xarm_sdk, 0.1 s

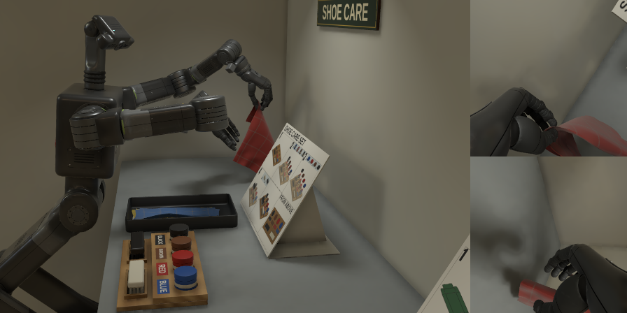R 475 164 141, 63 -6 -77, 1 100 -7, 46, tips 15 17 124, 21 77 125, 4 78 125, -13 78 122, -28 80 110. L 579 189 278, 7 19 -98, -96 27 -2, 0, tips 15 -40 124, 21 -55 125, 4 -55 125, -13 -50 122, -27 -52 109. Base. Camera 244 -1722 602, 12 96 -25, 99 -13 0
right.set_servo_cartesian([474.9, 164.5, 141.4, -174.9, 39.0, -177.2])
right.set_gripper_position(406)
right.move_thumb(15.0, 16.6, 124.3)
right.move_index(21.1, 77.5, 125.1)
right.move_middle(4.1, 77.6, 125.0)
right.move_ring(-12.5, 78.3, 122.0)
right.move_little(-27.7, 80.2, 109.7)
left.set_servo_cartesian([578.5, 188.8, 277.6, -179.1, 11.8, -105.8])
left.set_gripper_position(2)
left.move_thumb(15.0, -39.7, 124.0)
left.move_index(21.2, -55.1, 125.0)
left.move_middle(3.6, -54.7, 124.7)
left.move_ring(-12.6, -50.2, 121.8)
left.move_little(-27.3, -52.2, 109.3)
base.move(0.0, 0.0, 0.0)

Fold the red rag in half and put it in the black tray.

right.set_servo_cartesian([483.4, 162.3, 134.5, -175.1, 40.3, -174.3])
right.set_gripper_position(360)
right.move_thumb(15.0, 20.6, 124.3)
right.move_index(21.1, 75.5, 125.1)
right.move_middle(4.1, 76.6, 125.0)
right.move_ring(-12.5, 75.3, 122.0)
right.move_little(-27.7, 77.2, 109.7)
left.set_servo_cartesian([578.5, 188.9, 277.6, -179.1, 11.8, -105.8])
left.set_gripper_position(0)
left.move_thumb(15.2, -39.4, 123.8)
left.move_index(20.9, -54.2, 124.6)
left.move_middle(3.6, -54.8, 124.8)
left.move_ring(-12.6, -50.5, 121.8)
left.move_little(-27.2, -52.2, 109.3)
